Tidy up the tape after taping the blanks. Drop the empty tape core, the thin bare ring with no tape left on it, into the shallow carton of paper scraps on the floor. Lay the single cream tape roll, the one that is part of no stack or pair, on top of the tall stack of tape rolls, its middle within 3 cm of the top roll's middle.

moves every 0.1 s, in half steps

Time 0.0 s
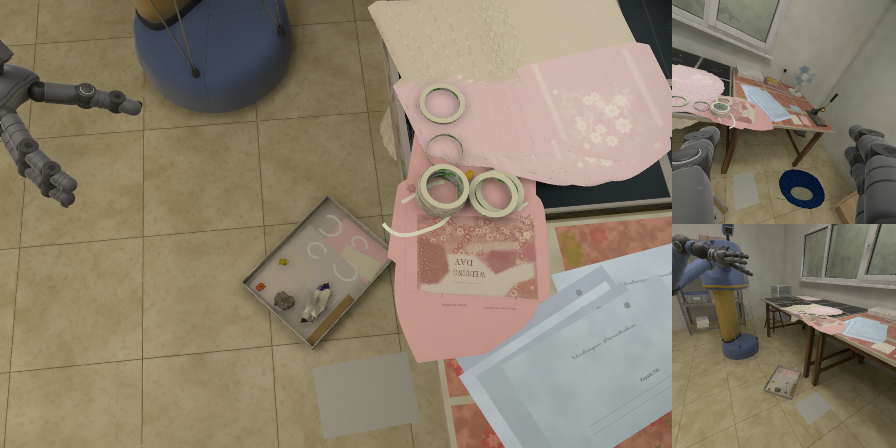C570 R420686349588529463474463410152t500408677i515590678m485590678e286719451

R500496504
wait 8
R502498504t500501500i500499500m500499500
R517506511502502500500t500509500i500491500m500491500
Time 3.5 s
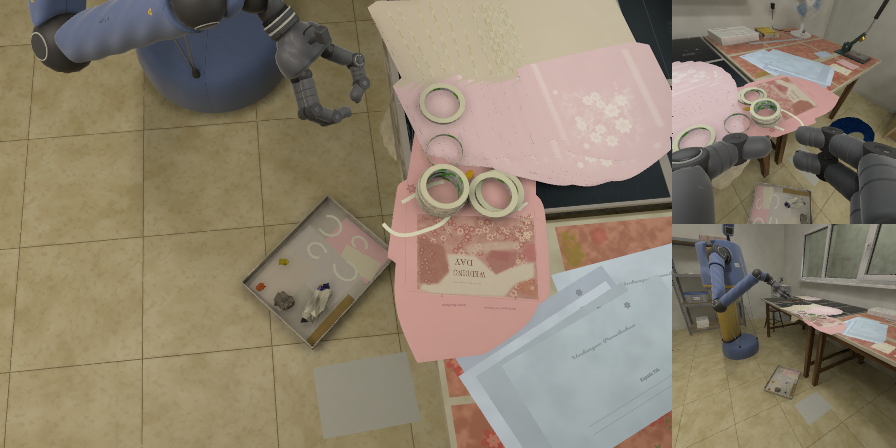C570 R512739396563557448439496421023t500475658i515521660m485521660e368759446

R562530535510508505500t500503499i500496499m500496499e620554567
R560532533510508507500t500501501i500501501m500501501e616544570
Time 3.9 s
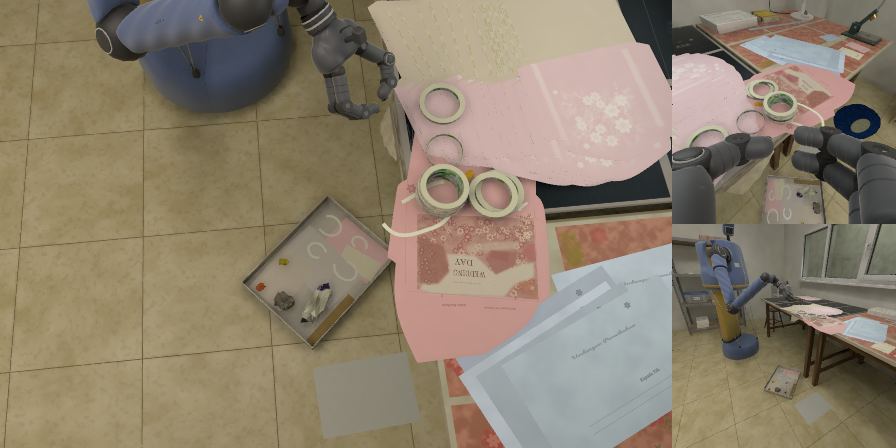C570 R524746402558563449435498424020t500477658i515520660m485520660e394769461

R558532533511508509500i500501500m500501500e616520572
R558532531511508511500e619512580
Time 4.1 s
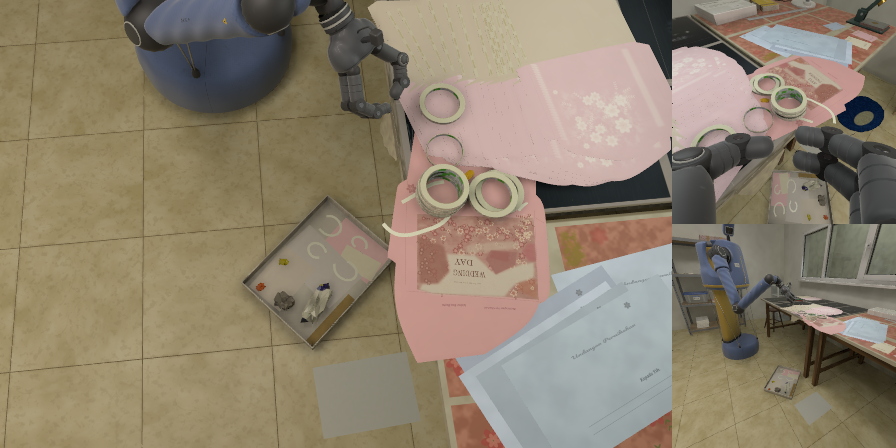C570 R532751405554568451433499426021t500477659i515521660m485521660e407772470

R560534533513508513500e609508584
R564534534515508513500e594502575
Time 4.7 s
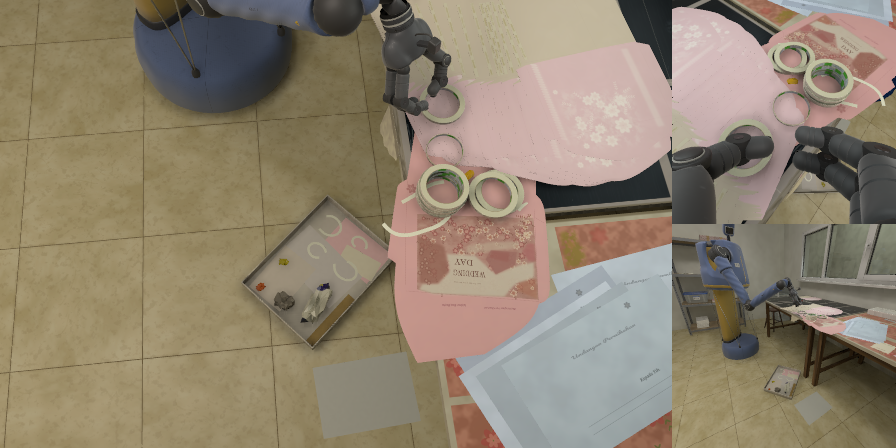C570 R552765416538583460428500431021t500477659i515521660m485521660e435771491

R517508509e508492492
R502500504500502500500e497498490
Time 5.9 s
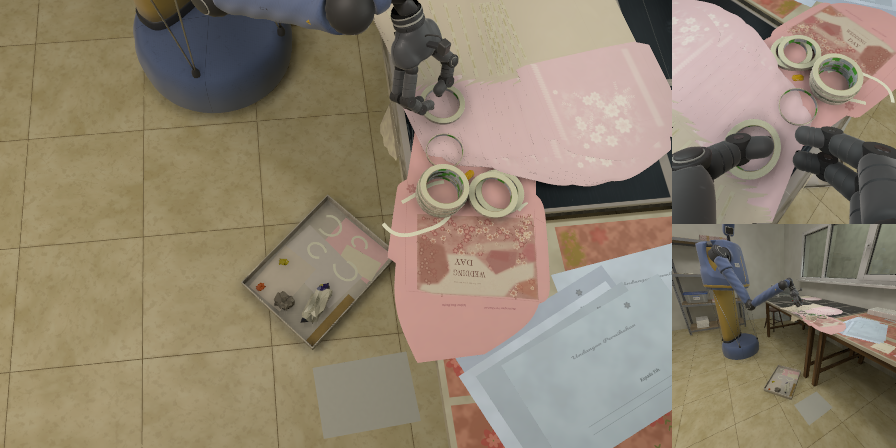C570 R554766417536585461427500432021t500477659i515521660m485521660e437770491

R517508485514512505500e530482496
R527514478520518507500e542472492
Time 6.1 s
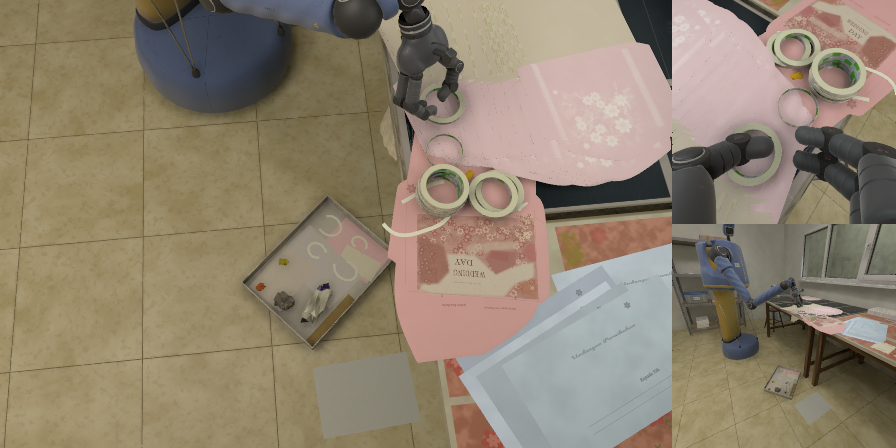C570 R556768414532588466423503436021t500477659i515521660m485521660e441768491

R529518474523522511500e549464483
R532518470525524511500e555456475
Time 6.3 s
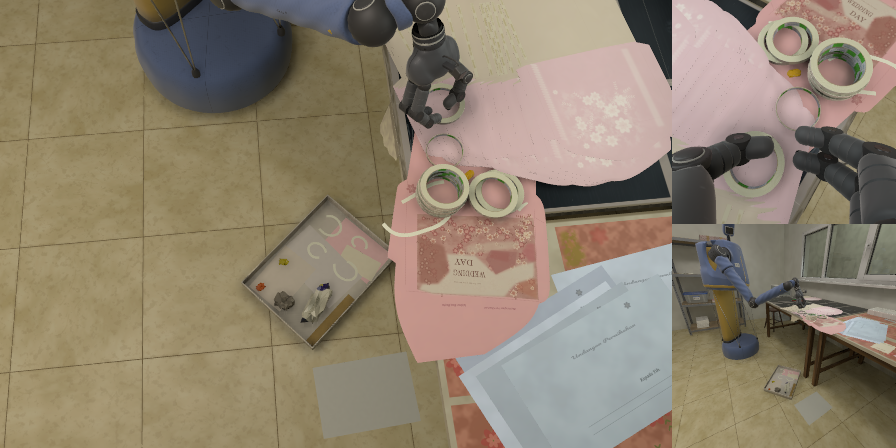C570 R559770411525593472418505443021t500477659i515521660m485521660e446765490

R532518470525524511500e552450469
R532518470525526511500e552444465
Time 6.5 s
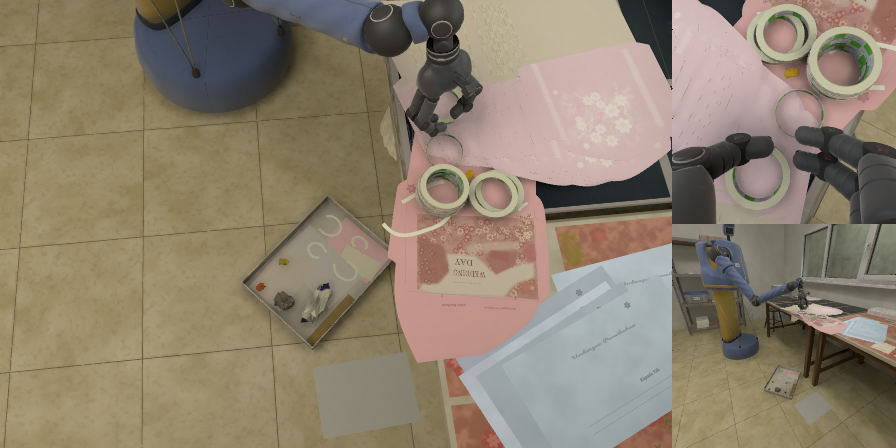C570 R563773408519596479413507452021t500477659i515521660m485521660e452760488

R532520468525526511500
R532520470525524511500
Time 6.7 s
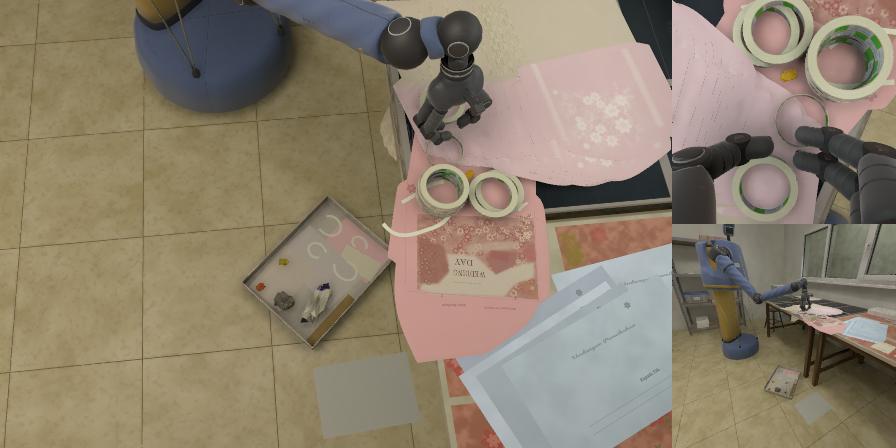C570 R566776404513598487408507461021t500477659i515521660m485521660e458753484

R532522470525524511500
R529530474521522509500
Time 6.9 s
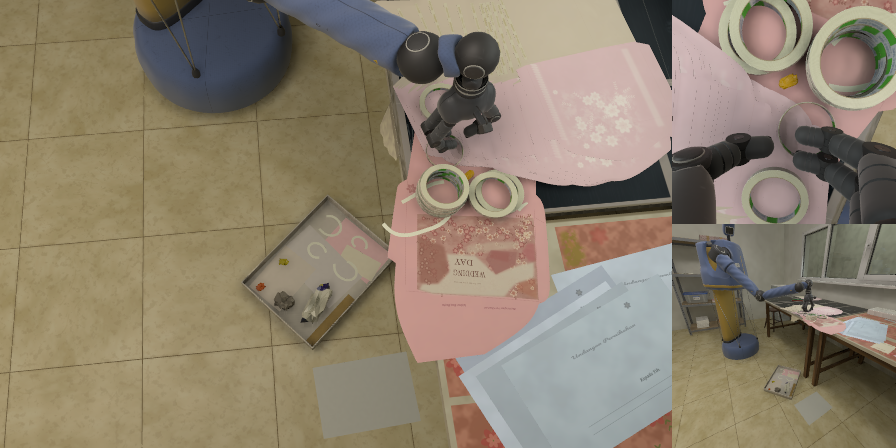C570 R570779401508600496405506470021t500477659i515521660m485521660e464746480

R521538481514516507500
R510538491508510504500
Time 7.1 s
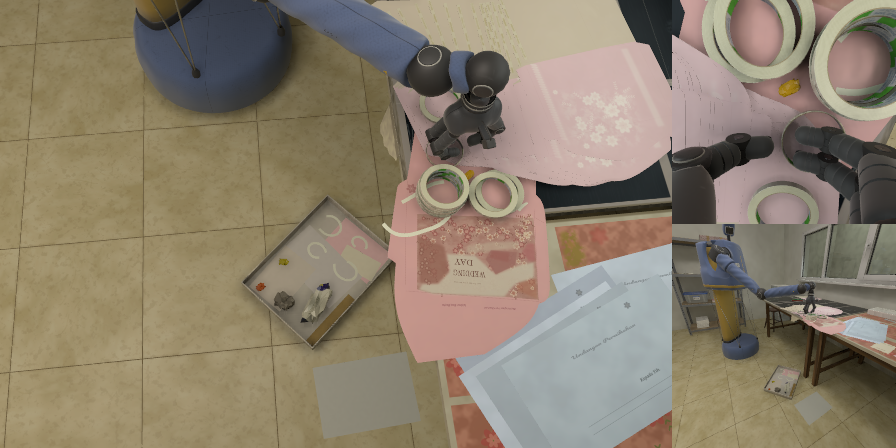C570 R572784399505600501403505475021t500477659i515521660m485521660e467740476

R502530498
R500516502
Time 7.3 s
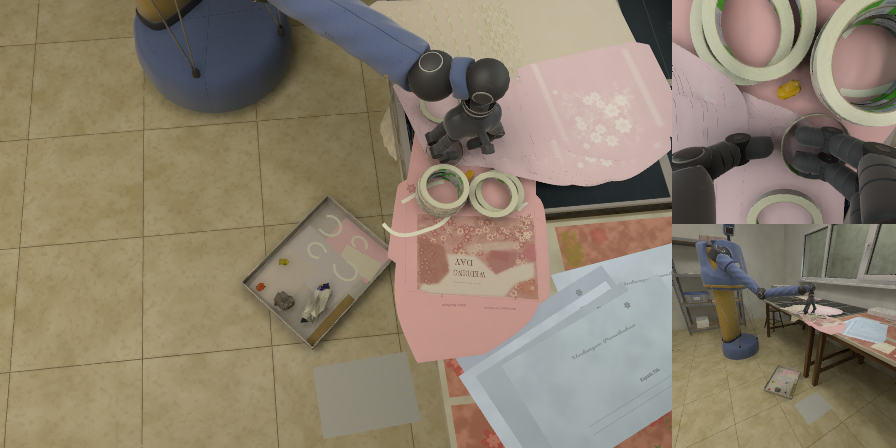C570 R572786399505600501403505476021t500477658i515521660m485521660e467739475

hold
hold
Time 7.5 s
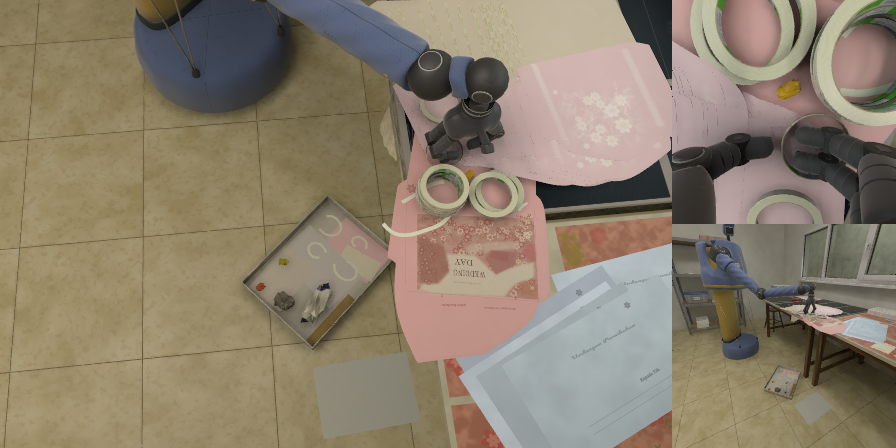C570 R572786399505600501403505476021t500477658i515521660m485521659e467739475

hold
hold
R498504502m500499501
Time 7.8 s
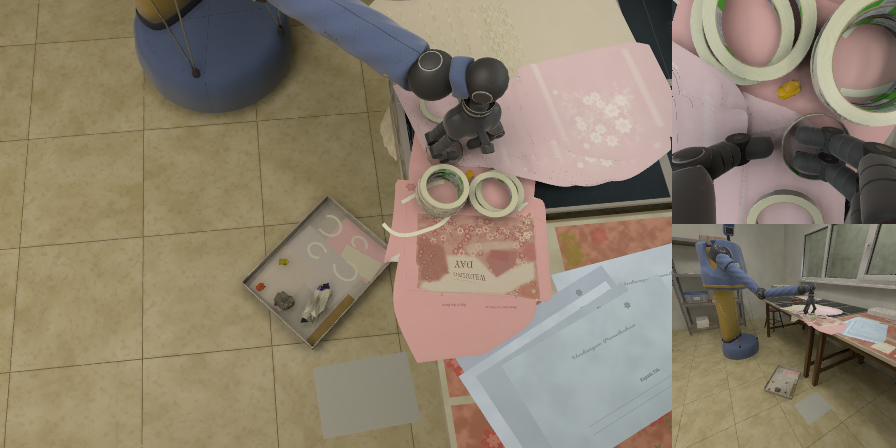C570 R572786399505600501403505476021t500478658i515521660m485522659e467739475

R498500502t500504501i500496501m500496501
Rm500496501
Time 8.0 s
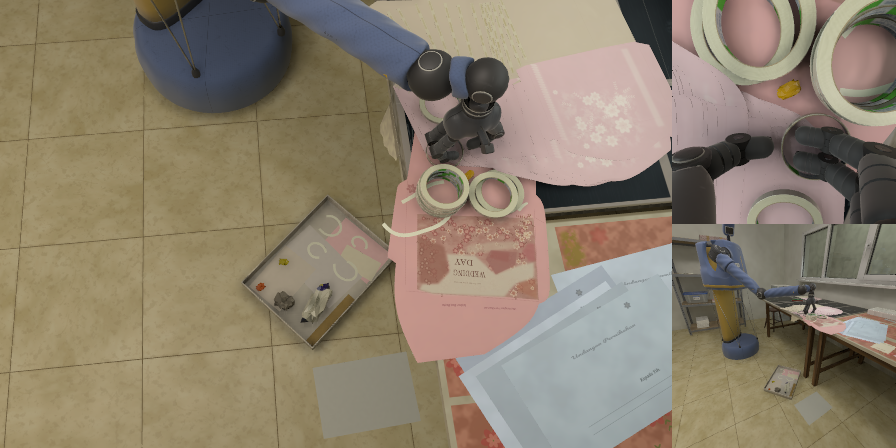C570 R572786399505600501403505476020t500478658i515521660m485521660e467740475

Rt500504500i500495500m500495500
Rt500504500i500495500m500495500
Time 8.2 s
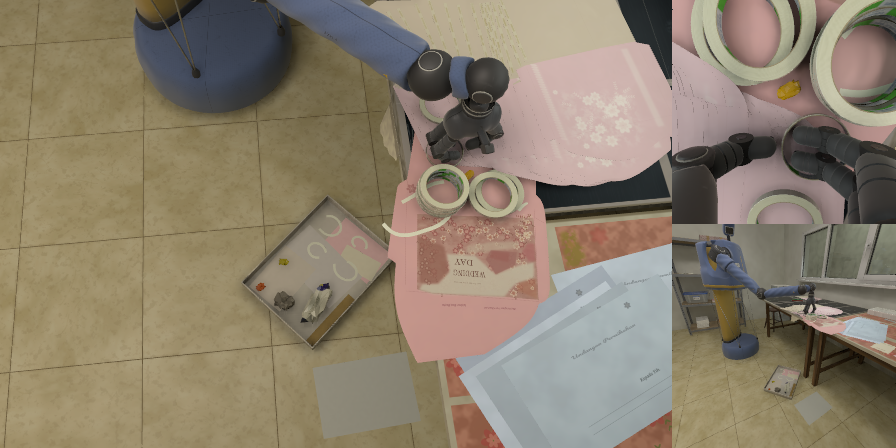C570 R572786399505600501403505476015t500480659i515518660m485518660e467740475

Rt500499500i500495500m500495500
Ri500495500m500499500
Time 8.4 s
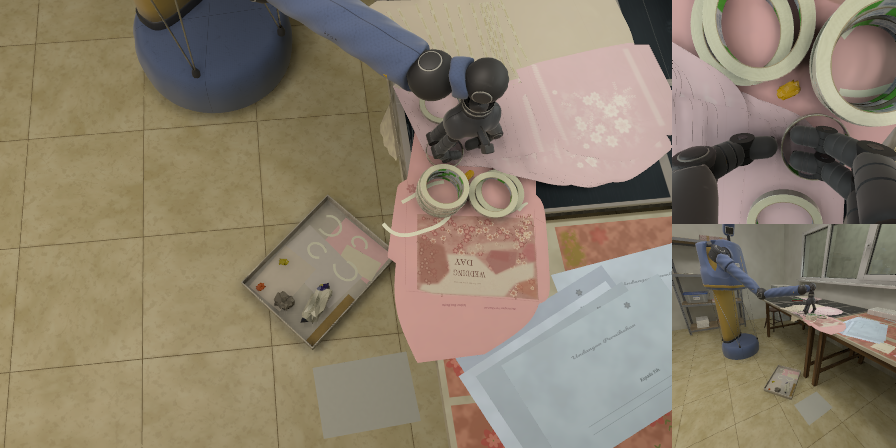C570 R572786399505600501403505476013t500481659i515515660m485517660e467740475

Ri500495500
Ri500495500m500501500
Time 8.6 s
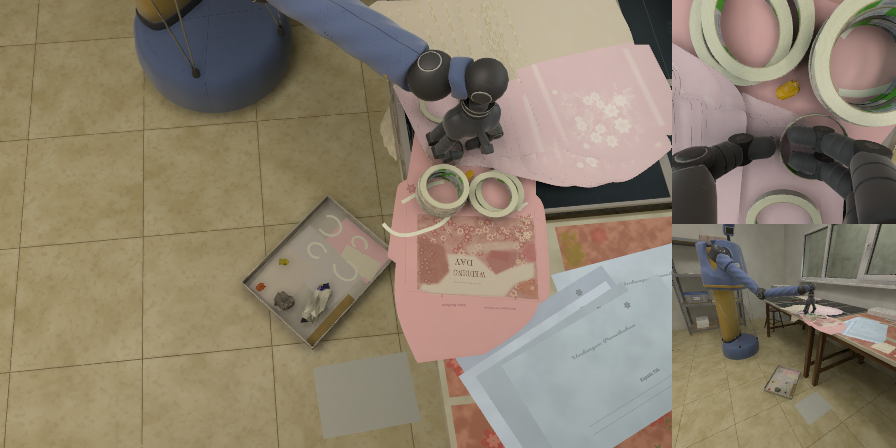C570 R571786399505600501403505476012t500480658i515513660m485517660e466740475

Ri500495500
Rt500501500i500499499m500500501
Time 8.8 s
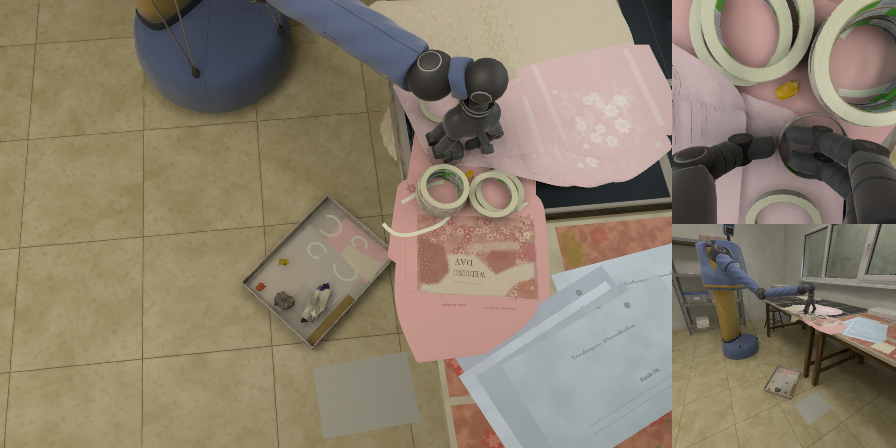C570 R571786399505600501403505477012t500480658i515511661m485517660e466740475

Rt500503499i500498498m500498499
Rt500504500i500499499m500497500
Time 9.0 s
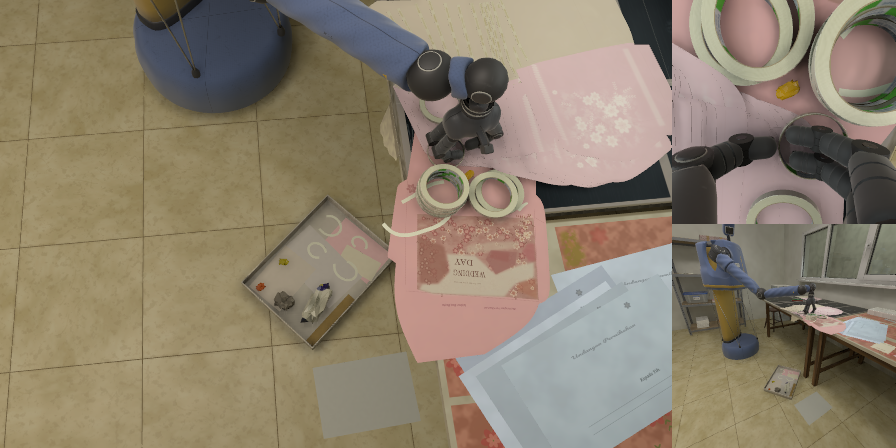C570 R571786399505600501403505476010t500481658i515511659m485517660e466740475

Rt500505500m500500501
Rt500505501i500501501
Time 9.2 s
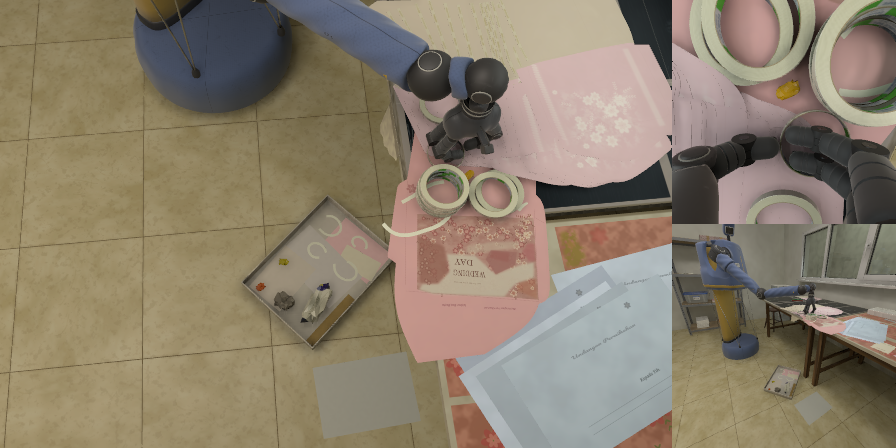C570 R571786399505600501403505476008t500483658i515511659m485517660e466740475

Rt500504501
Rt500499500m500499500
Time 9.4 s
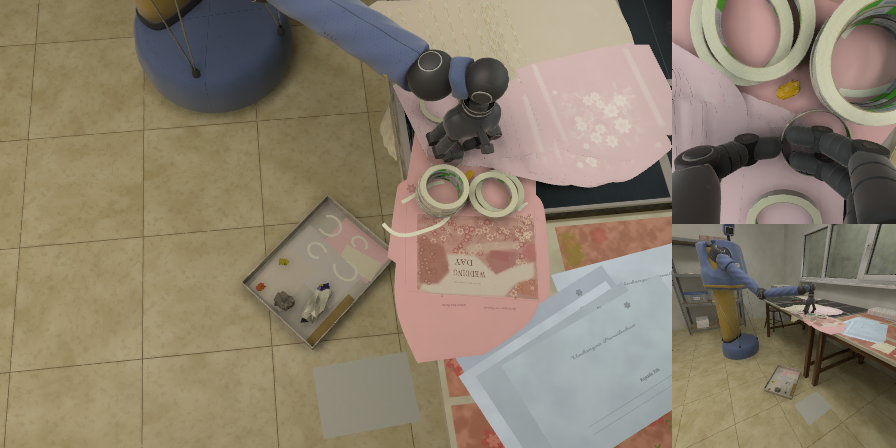C570 R572786399505600501403505476006t500486659i515511660m485518660e467740475

Rt500501499i500497499m500497499
Rt500503498i500496498m500496498
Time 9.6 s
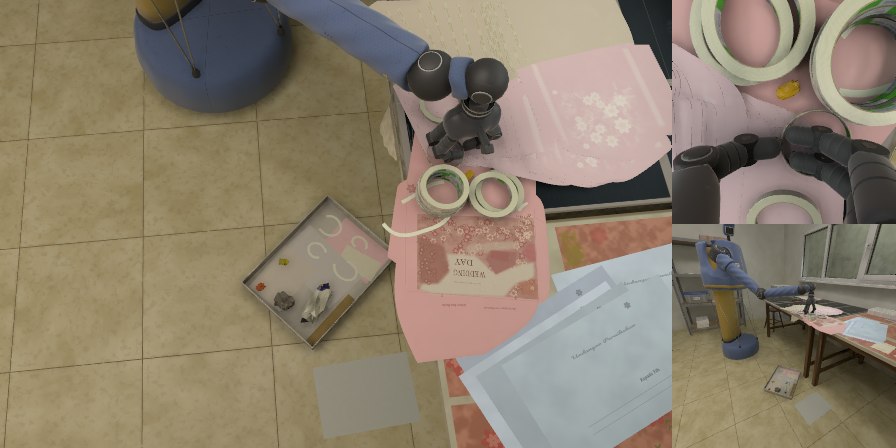C570 R571786399505600501403505476006t500486658i515511660m485517660e467740475

R500498504t500504498i500495498m500495498
R500488504
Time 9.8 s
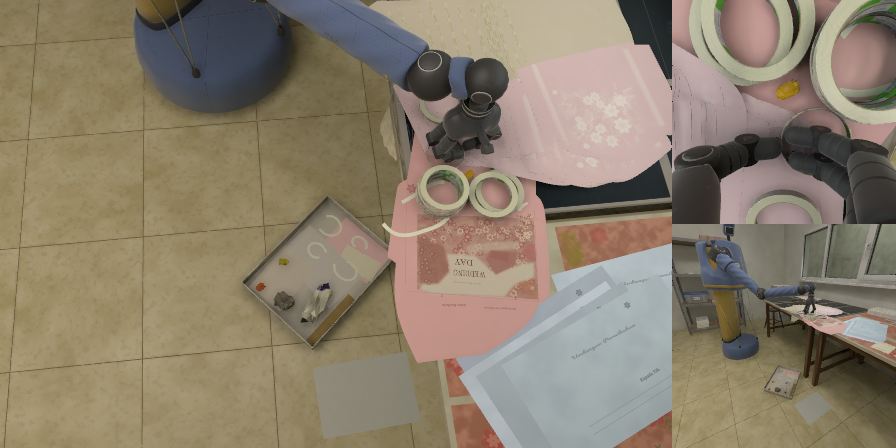C570 R571786399505600501403505476004t500486657i515510659m485516659e466740475

R500474506m500496499
R494450508t500502499i500497499
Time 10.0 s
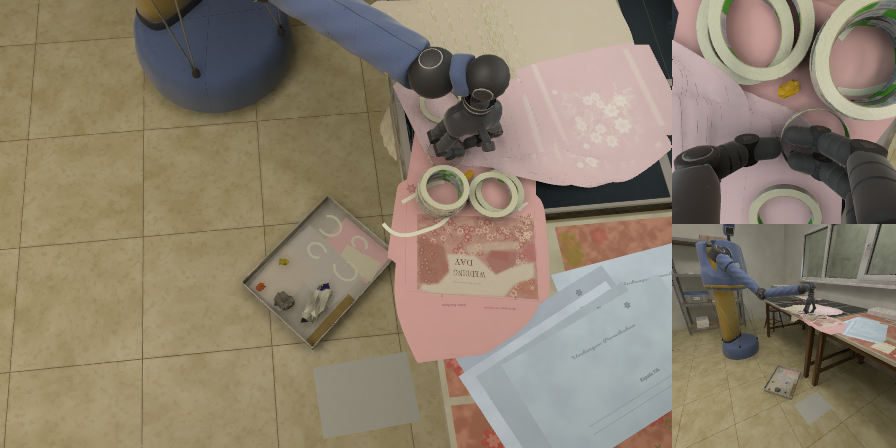C570 R572783400505600501403506476003t500486658i515509660m485515659e467740476

R491436513i500498499m500498500
R489434513
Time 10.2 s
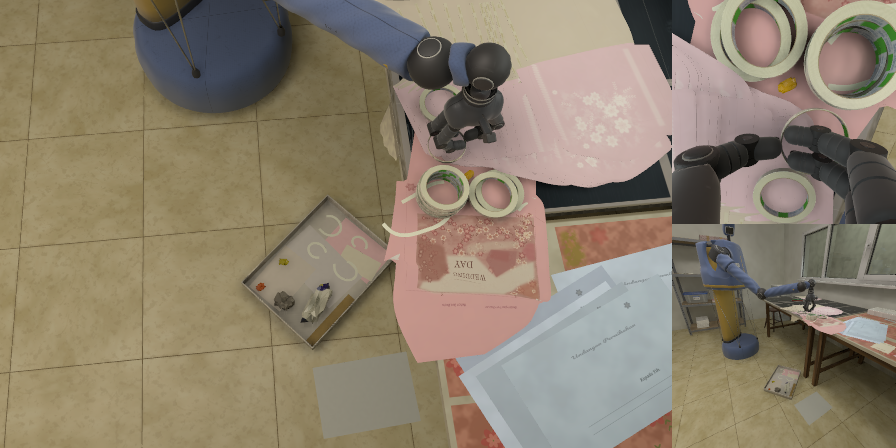C570 R570775401506600501403506476003t500486658i515510660m485515660e468740477

R491446511m500498499
R494468506t500503498i500497498m500497498
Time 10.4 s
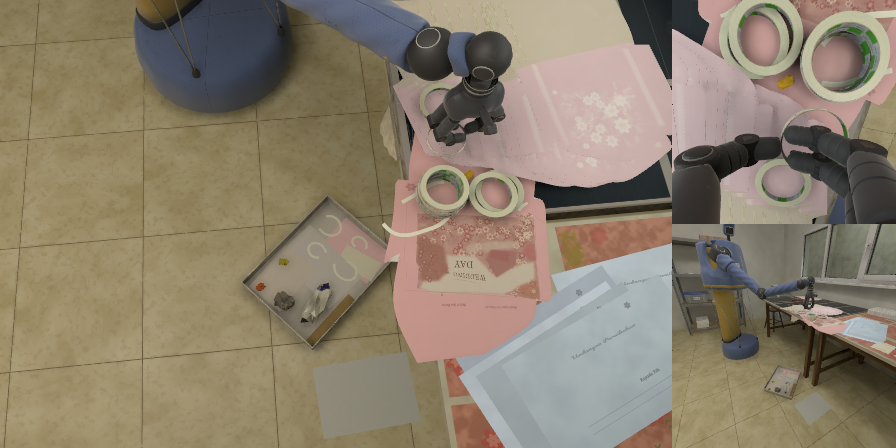C570 R569770401506600501403506476003t500486658i515510660m485515660e469740479

R498488504t500502499m500498499
Ri500498499
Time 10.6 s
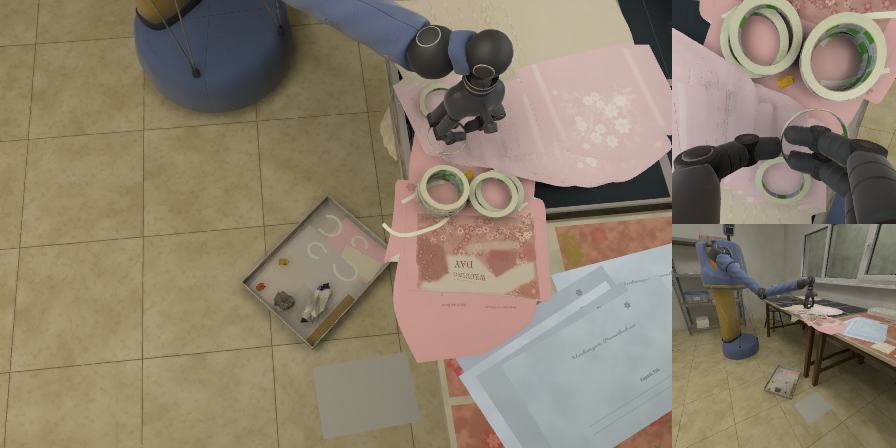C570 R569770401506600501403506476003t500486658i515510660m485515659e469740479

hold
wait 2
R502496504
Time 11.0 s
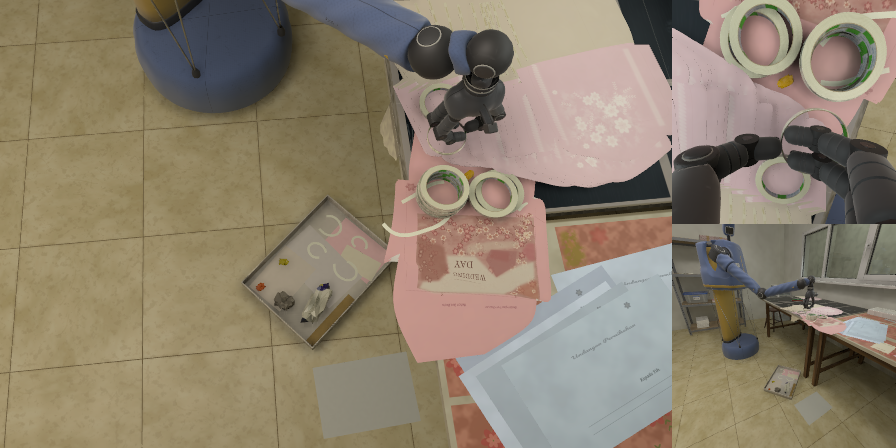C570 R569770401505600501403506476003t500486658i515510660m485515659e469739479

hold
R500496504
